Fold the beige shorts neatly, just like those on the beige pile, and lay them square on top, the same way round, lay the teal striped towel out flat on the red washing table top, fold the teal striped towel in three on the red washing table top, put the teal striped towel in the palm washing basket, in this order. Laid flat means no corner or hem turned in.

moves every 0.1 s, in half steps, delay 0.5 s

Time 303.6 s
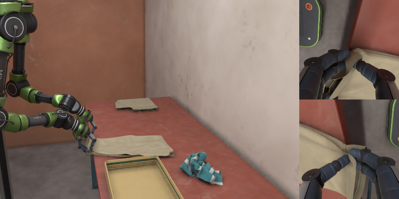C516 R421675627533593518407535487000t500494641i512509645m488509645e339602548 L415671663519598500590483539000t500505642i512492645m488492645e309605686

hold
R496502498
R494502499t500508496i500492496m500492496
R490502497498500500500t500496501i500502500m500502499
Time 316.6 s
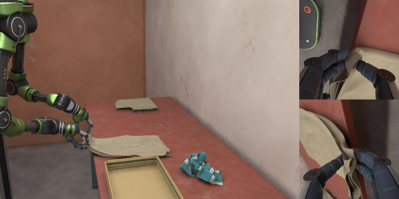C516 R416669629559577524422562493000t500490646i512507647m488506648e346601539 L410668662523597505590477538000t500505642i512492645m488492645e305603690

hold
hold
hold
L500500502
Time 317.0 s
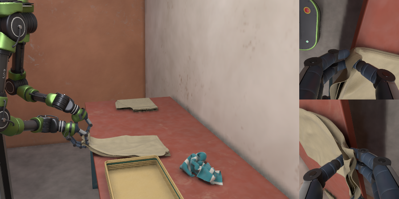C516 R416668628558578524421561493000t500490646i512507647m488506648e346600539 L409667662523597506590476538000t500505642i512492645m488492645e305603691

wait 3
R496494498500500502500 L496494498
R492488499498500504500 L492488499500500498500
R490484497498500504500 L488484497
R488480497499500506500 L486482498498500498500
R487478495499500506500 L486478498498502498500
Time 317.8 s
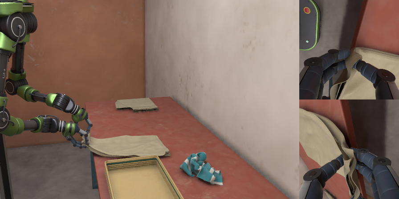C516 R416668628558578524421561493000t500490646i512507647m488506648e346600539 L409667662523597506590476538000t500505642i512492645m488492645e305603691

R485474496499500508500 L484476498498502498500
R485472496499500508500 L483472496498502496500
R485470496499500508500 L481472496
R485468496499500510500 L481470496498500498500
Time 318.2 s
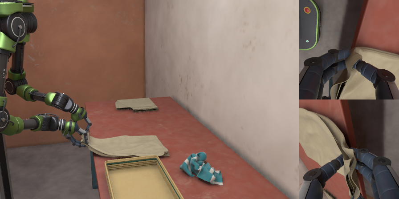C516 R414666628556580523419559493000t500490646i512507647m488506648e346600538 L408665662524597506589476538000t500505642i512492645m488492645e304603692

R485466496499500510500 L481468496496500498500
R485464496499500510500 L483466496496502496500
R485464496499498510500 L482466498
R486462498499498512500 L484464498498502496500
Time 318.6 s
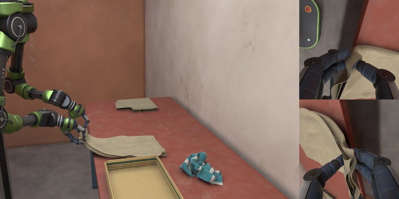C516 R412662627552582523417555492000t500490646i512507647m488506648e346599535 L406661661526597504589475537000t500505642i512492645m488492645e301602694

R486462498499500512500 L484464498496502498500
R488462497499500510500 L486462498
R487462495497500510500 L488462497
R490462497497498510500 L487462495498500500500
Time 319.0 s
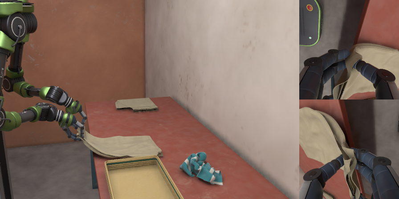C516 R409655626546586522413549492000t500490646i512507647m488506648e345597532 L402655661527596501589474537000t500505642i512492645m488492645e297600698

R490462497497498510500 L488462497498500502500
R492462497497500510500 L490464497498500504500
R492462497497500510500 L492464497498500504500
R492464499497498510500 L492464497498500504500
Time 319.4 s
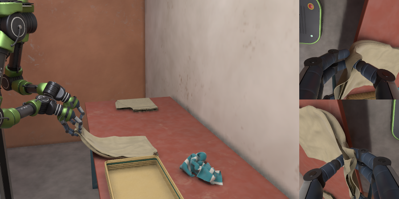C516 R407649626540589522410542491000t500490646i512507647m488506648e344596530 L400648660528596499589474537000t500505642i512492645m488492645e295598700

R492466499497498508500 L492466499498502504500
R494466499499498508500 L492468499
R494468499499500508500 L494470499500500504500
R496472498499500508500 L494472499
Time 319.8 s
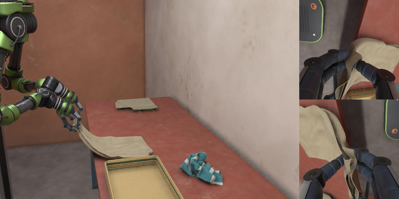C516 R405643625534592520408537490000t500490646i512507647m488506648e343596530 L398642660527596498590476537000t500505642i512492645m488492645e295598701

R496476498499500506500 L496474498500500504500
R498478498498500504500 L496478500
R496482500498500504500 L498482500498500502500
R498488500 L498488500
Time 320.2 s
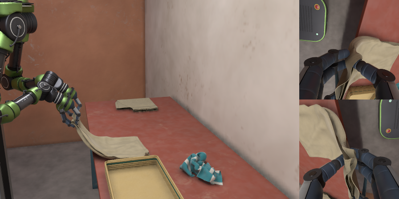C516 R404637625529594519406531488000t500490646i512507647m488506648e342597531 L396636659525597497591478536000t500505642i512492645m488492645e295598700

hold
hold
hold
hold
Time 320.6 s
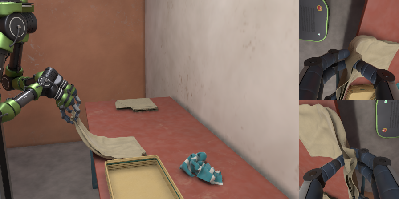C516 R403633625525595519405528488000t500490646i512507647m488506648e341597533 L396632659523597497591480536000t500505642i512492645m488492645e296599700

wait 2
R498494500 L500496500
R496488500 L500492502
R494482503 L500488504
R494478503 L501488506
R494476505 L501486506
R494476505 L501486506
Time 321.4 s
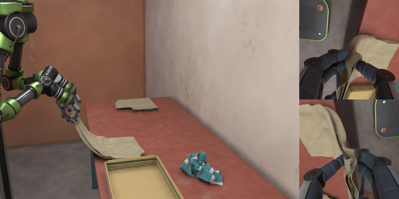C516 R403632625524595518404527488000t500490646i512507647m488506648e341598534 L396631659522597497591480537000t500505642i512492645m488492645e296599699

R494480503 L500488504
R496482502 L500490504
R496488500
hold
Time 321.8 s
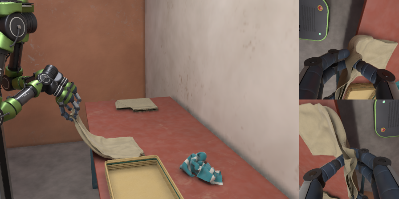C516 R403629625524595518404527488000t500490646i512507647m488506648e342598534 L396629660522597497591481536000t500505642i512492645m488492645e296599699

hold
hold
hold
hold
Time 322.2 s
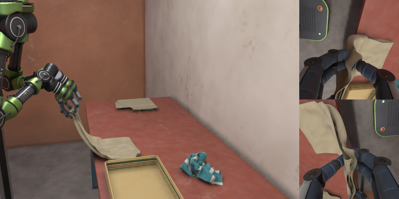C516 R402625626524595518404527488000t500490646i512507647m488506648e343599535 L396627661522597497591480537000t500505642i512492645m488492645e296599698

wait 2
B498500500
B488501500
B474502500
B466502501
L484494498 B468502501
B480502500
hold
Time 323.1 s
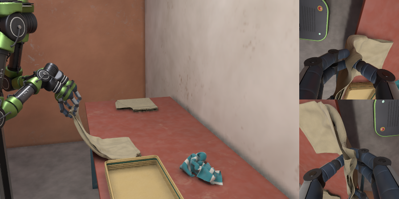C516 R401625626524595518404526488000t500490646i512507647m488506648e343599535 L396627661522597497591481537000t500505642i512492645m488492645e296599698

hold
hold
hold
hold
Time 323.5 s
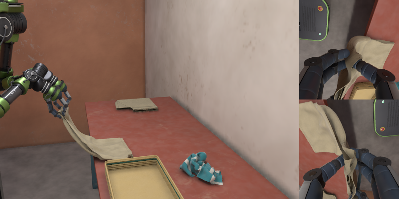C516 R386624623525595518405527487000t500490646i512507647m488506648e331598533 L381626658523597497591480537000t500505642i512492645m488492645e283599696

hold
hold
hold
hold
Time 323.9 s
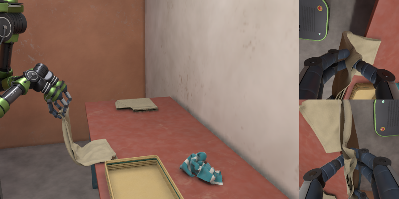C516 R389625624524595518404526488000t500490646i512507647m488506648e329599533 L384627659522598497591481537000t500505642i512492645m488492645e282600694

hold
hold
hold
hold
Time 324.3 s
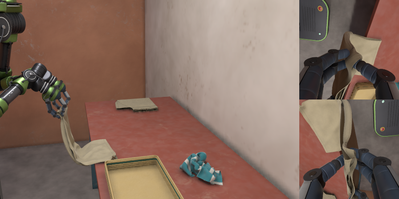C516 R387625623524595518404527488000t500490646i512507647m488506648e329599533 L381627658522597497591480537000t500505642i512492645m488492645e282599695

hold
hold
hold
hold
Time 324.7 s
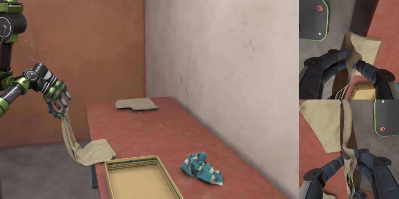C516 R388625624524595518404526488000t500490646i512507647m488506648e329599533 L382627658522597497591481537000t500505642i512492645m488492645e282599695

hold
hold
hold
hold
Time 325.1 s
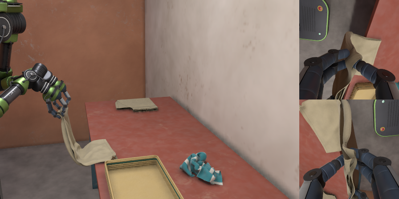C516 R388625624524595518404527488000t500490646i512507647m488506648e329599533 L382627658522597497591480537000t500505642i512492645m488492645e282599695

R504494502 L504494502
R510486503500500502500 L510486503500500502500
R517480504498500504500 L517480504
R521476504498500504500 L519478506500500502500
R523474505498500504500 L521476506498500502500
R523470507499500506500 L523472505
R525468507499498506500 L525470505498500504500
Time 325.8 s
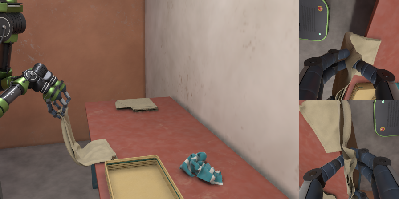C516 R388625624524595518404526488000t500490646i512507647m488506648e329599533 L382627658522597497591480537000t500505642i512492645m488492645e282599695

R529466507499498506500 L525468507
R531464507499498506500 L527466507500500504500
R531462507499500506500 L529462509500500504500
R531460509499500506500 L531460509500500504500
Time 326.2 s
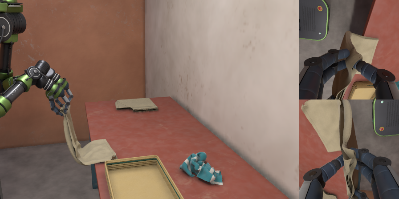C516 R391621624522596518404524487000t500490646i512507647m488506648e328601539 L385623659521598496591482537000t500505642i512492645m488492645e285601691

R533458508499500506500 L533460508498500504500
R535456510497498508500 L533458508498500504500
R535454510497498508500 L533456508498502504500
R537454510497498508500 L535454510501500506500
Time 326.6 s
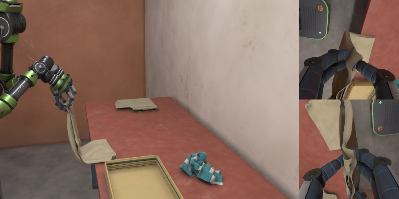C516 R397615626517597517403519486000t500490645i512507647m488506648e330605551 L391617661518598496592484537000t500505642i512492645m488492645e295605684

R537452508499500506500 L535454508
R537452508498500504500 L535452508500500502500
R535450508 L533452508
R535450508 L533450508
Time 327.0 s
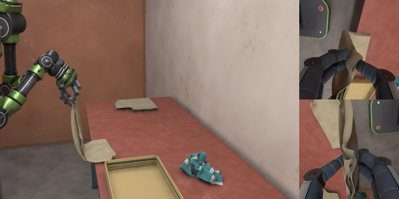C516 R402608627513598516402515486000t500490645i512507647m488507648e335606560 L396610662516599495592487537000t500505642i512492645m488492645e303606680

R533448510502500496500 L533450508502500498500
R535448510 L533450508502500496500
R535448510502502496500 L533450508502500496500
R535446508502502496500 L531450509501500494500
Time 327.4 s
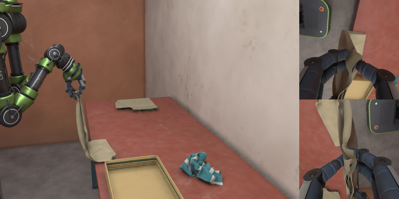C516 R410599630508599515402510485000t500491645i512507647m488507648e348607575 L404601664513599495593489536000t500505642i512492645m488492645e320607675

R533448508502502496500 L533450508
R533448508501500494500 L531450509502498496500
R533450508 L531450509502498496500
R533450508501500494500 L531452509501500494500
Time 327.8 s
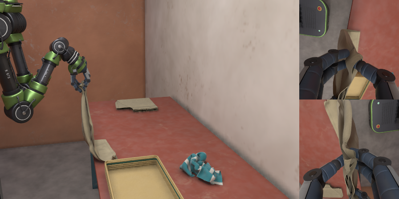C516 R416591631509598515402512485000t500491645i512507647m488507648e355605582 L409593665514599495593488536000t500505642i512492645m488492645e330606673

R533452508 L531454509501500494500
R531454509501502494500 L531456509501500494500
R531454509501502494500 L529458507501498494500
R529456507501500492500 L529460507501498494500
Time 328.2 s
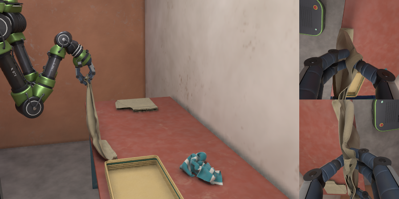C516 R424581633512598516402515486000t500490645i512507647m488507648e366601591 L417584667517598496592485536000t500505642i512492645m488492645e344602671

R529458507501500494500 L527460507501500494500
R527462505501500494500 L527462507501500494500
R527464505501502494500 L525464505501500494500
R525466505501502494500 L525468505501500494500
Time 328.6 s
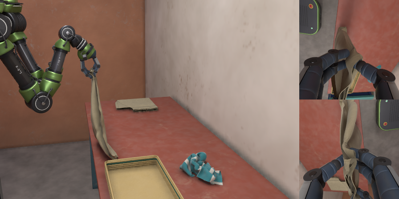C516 R430573635515597516403518486000t500490645i512507647m488507648e374597597 L423576669521598497591482536000t500505642i512492645m488492645e353598670

R523466505501500494500 L521470506501500494500
R519468506501500494500 L519472506501500494500
R517472506 L517474504
R515476504502502496500 L517476504502498496500
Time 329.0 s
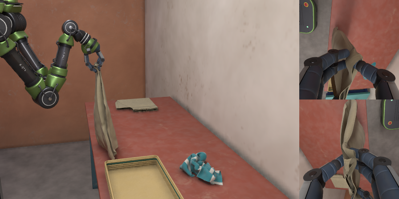C516 R436566636519597517403521486000t500490645i512507647m488507648e380593601 L428569670524597497590479537000t500505642i512492645m488492645e361595670

R512478503 L512480503
R508486501502500498500 L508486501
R502492500
hold
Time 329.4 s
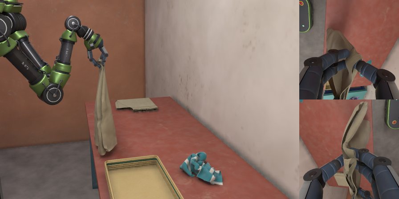C516 R441561638522596517404524487000t500490645i512507647m488506648e384590604 L433564672527596498590475537000t500505642i512492645m488492645e365592670

hold
hold
hold
hold
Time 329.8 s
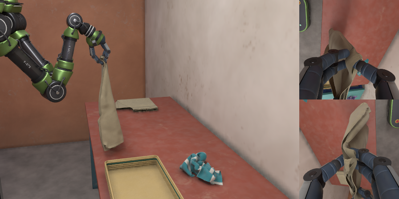C516 R443558638523596518404526487000t500490645i512507647m488506648e386588605 L435561672529596499589474537000t500505642i512492645m488492645e368590670

L496498498
hold
hold
hold
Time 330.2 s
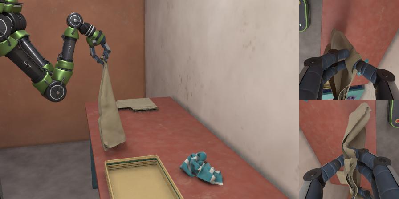C516 R443558638523596518404526487000t500490645i512507647m488506648e386588605 L435561672529596499589474537000t500505642i512492645m488492645e368590670

hold
hold
hold
hold
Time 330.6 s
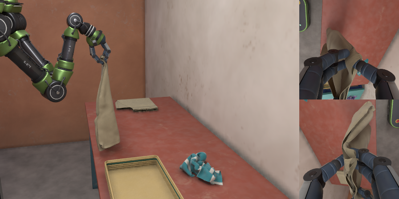C516 R443558638523596518404526487000t500490645i512507647m488506648e386588605 L435561672529596499589474537000t500505642i512492645m488492645e368590670

hold
hold
hold
hold
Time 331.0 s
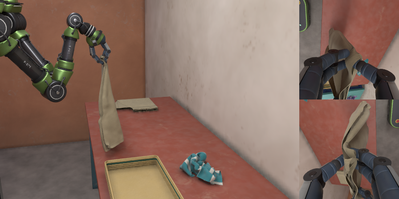C516 R443558638523596518404526487000t500490645i512507647m488506648e386588605 L435561672529596499589474537000t500505642i512492645m488492645e368590670

hold
hold
hold
hold
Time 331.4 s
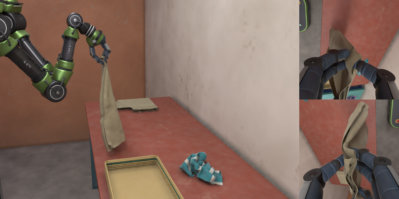C516 R443558638523596518404526487000t500490645i512507647m488506648e386588605 L435561672529596499589474537000t500505642i512492645m488492645e368590670

hold
hold
hold
hold
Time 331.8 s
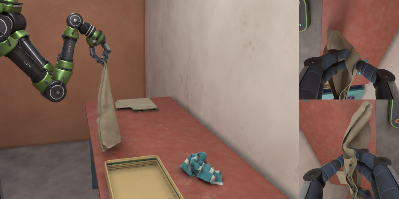C516 R443558638523596518404526487000t500490645i512507647m488506648e386588605 L435561672529596499589474537000t500505642i512492645m488492645e368590670

hold
hold
hold
hold
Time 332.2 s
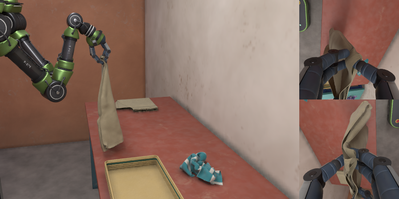C516 R443558638523596518404526487000t500490645i512507647m488506648e386588605 L435561672529596499589474537000t500505642i512492645m488492645e368590670

hold
hold
hold
hold
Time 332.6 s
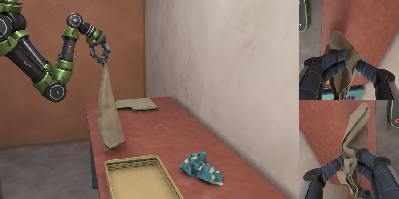C516 R443558638523596518404526487000t500490645i512507647m488506648e386588605 L435561672529596499589474537000t500505642i512492645m488492645e368590670

hold
hold
hold
hold
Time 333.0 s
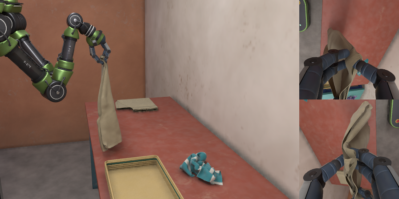C516 R443558638523596518404526487000t500490645i512507647m488506648e386588605 L435561672529596499589474537000t500505642i512492645m488492645e368590670

hold
hold
hold
hold
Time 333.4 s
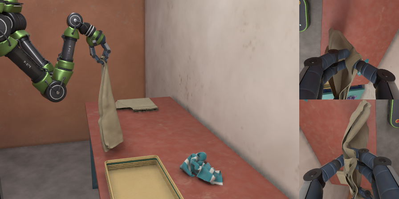C516 R443558638523596518404526487000t500490645i512507647m488506648e386588605 L435561672529596499589474537000t500505642i512492645m488492645e368590670

hold
hold
hold
hold
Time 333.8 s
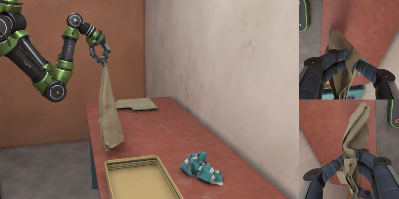C516 R443558638523596518404526487000t500490645i512507647m488506648e386588605 L435561672529596499589474537000t500505642i512492645m488492645e368590670

hold
hold
hold
hold
